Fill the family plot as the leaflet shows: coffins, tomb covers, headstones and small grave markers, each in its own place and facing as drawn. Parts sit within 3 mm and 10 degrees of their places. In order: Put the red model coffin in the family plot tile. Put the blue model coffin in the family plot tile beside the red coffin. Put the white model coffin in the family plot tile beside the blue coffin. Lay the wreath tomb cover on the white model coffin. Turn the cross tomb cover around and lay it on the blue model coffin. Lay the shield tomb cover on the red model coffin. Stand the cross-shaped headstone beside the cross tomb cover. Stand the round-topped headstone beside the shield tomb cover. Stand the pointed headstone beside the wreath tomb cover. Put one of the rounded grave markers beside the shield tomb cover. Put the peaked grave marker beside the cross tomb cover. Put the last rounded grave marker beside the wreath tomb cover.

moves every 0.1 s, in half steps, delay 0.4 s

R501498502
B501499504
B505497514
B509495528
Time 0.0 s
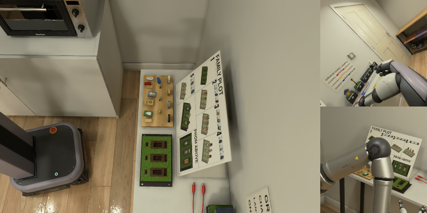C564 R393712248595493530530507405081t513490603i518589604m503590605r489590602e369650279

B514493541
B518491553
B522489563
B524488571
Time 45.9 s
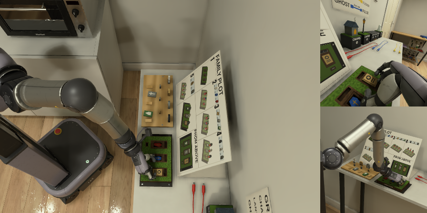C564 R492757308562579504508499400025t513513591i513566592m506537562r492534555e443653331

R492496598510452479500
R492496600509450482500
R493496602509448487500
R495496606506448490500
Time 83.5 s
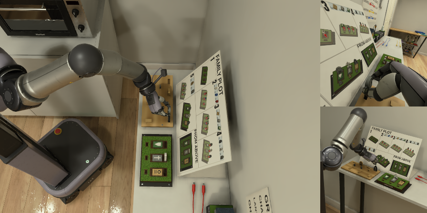C564 R505744359561579502497504400012t513521604i512555605m505536554r492534549e445651356

R492542423506502512500r499501499
R495544455
R496532479
hold
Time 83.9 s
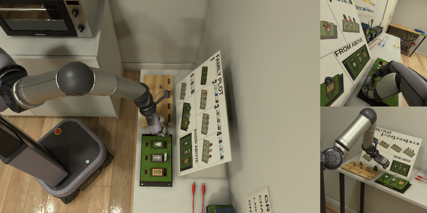C564 R503745338552585505495509401012t513521604i512555605m505537553r492535548e442647339

hold
hold
hold
hold
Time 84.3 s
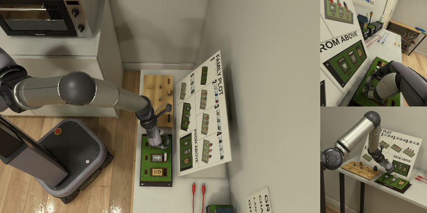C564 R502752330548587507494512401012t513521604i512555605m505537553r491536547e443651334

hold
R499500503
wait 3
R498506501499498498500
R498512501
R500512500499496498500
R504508498499498498500
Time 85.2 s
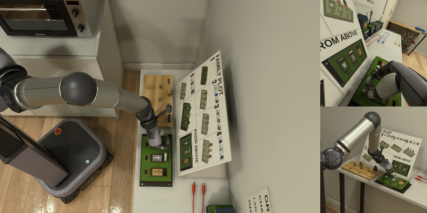C564 R503752330548587507494511401012t513521604i512555605m505537553r491536547e443651334

R501504497496498493500
R497502499494498488500
R492504502489498479500
R488506504486498471500
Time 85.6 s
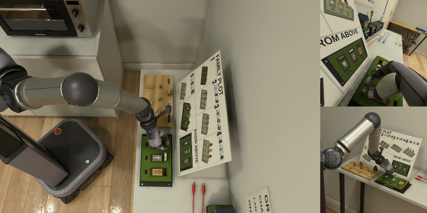C564 R503754330549587507495511401012t513521604i512555605m505537553r491536547e444652334

R486510507484498468500
R486512507483498466500
R488510508487498475500
hold
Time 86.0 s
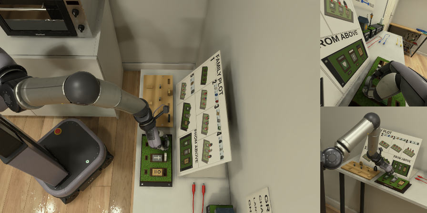C564 R503755330555583505496508400012t513521604i513555605m505537553r491536547e445653335

hold
hold
hold
hold
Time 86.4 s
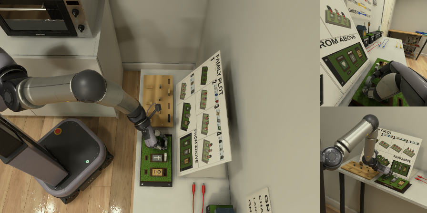C564 R501756331567574499498500400012t513521604i513555605m505537553r491536547e448657339

R498500501501500497500t500509498i501492498
R498500501500500496500t500503499i500497499
Rt500499500i500501500
Rt500498500i500502500
Rt500497500i500503500
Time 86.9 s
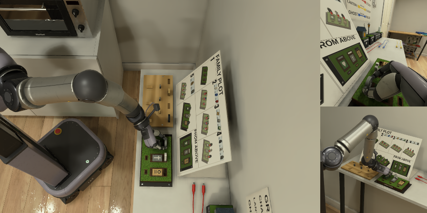C564 R501756331568573498498499400012t513521604i513555605m505537553r491536547e448658340

R497496499t500496500i500504500
R491488500t500496500i500506500m500499504r500499504
R481478503500500504500t500498500m500500505r501498505
R473466523499500512500m500500506r501498506
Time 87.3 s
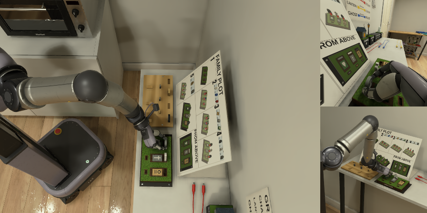C564 R501756331570572498498499400015t513519604i512557606m505537553r491536547e448658340

R470462547501500520500m500500505r500499505
R480466584500500522500m500500504
R492478616502500521500m500500502
R505492634500500509500m500500502
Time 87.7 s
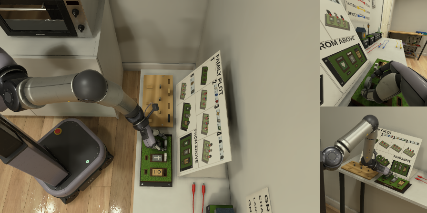C564 R500755331569572498498499400021t513516604i512562605m505537556r491534550e448657340

R511504633500500496500m500500501
R518516605500500487500
R521526572502500486500
R517522538
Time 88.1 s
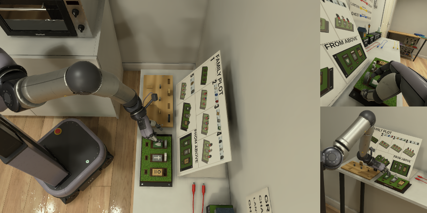C564 R497751341562579499498499400022t513515604i512564606m505537561r491533555e445652344

R510514520501498493500
hold
hold
hold
